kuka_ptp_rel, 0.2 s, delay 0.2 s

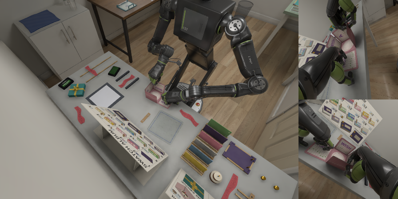R joints 22 9 -51 121 -11 -94 44, 421 1 59, 18 3 -98, 98 10 18, 0, tips 17 34 106, 20 47 105, 6 45 62, -10 43 56, -22 42 51. L joints 45 54 -68 106 77 -39 -23, 436 135 1, 8 -12 -99, -44 89 -14, 32, tips 15 -15 107, 16 -79 109, 6 -44 74, -10 -40 66, -22 -39 60. Torso joints 449. Base. Camera 888 419 838, -38 -39 -84, -70 72 -3

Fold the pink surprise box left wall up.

R: PTP_REL {A1 0.02, A2 0.02, A3 0.06, A4 0.05, A5 0.07, A6 -0.04, A7 -0.03}
L: PTP_REL {A1 1.18, A2 -0.15, A3 -1.44, A4 0.18, A5 -0.66, A6 0.72, A7 1.21}
L: GRIP(31.4)
